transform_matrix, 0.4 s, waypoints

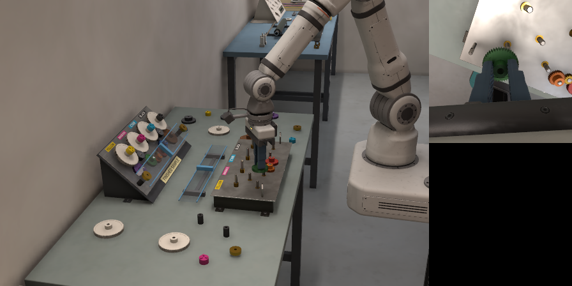R 410 241 132, 0 0 -100, 54 -84 0, 17. Base. Camera 105 1619 823, 28 -87 -41, -96 -29 -3
matrix: 0.844 0.536 -0.003 0.410 0.536 -0.844 0.002 0.241 -0.001 -0.004 -1.000 0.132; gripper: 0.017
base: 0.000 0.000 0.000

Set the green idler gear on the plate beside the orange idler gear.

matrix: 0.864 0.503 -0.002 0.417 0.503 -0.864 0.000 0.159 -0.002 -0.001 -1.000 0.109; gripper: 0.000
